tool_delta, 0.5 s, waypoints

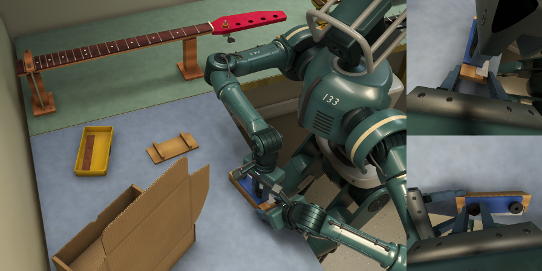R 157 1056 805, 0 100 0, -70 0 72, 25. L 181 1092 782, -37 66 65, 84 -6 54, 57. Base. Camera 1116, 0 72 70, 100 1 0

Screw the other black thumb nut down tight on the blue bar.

R501500500500500625496 L497500502501499501496 B500500500
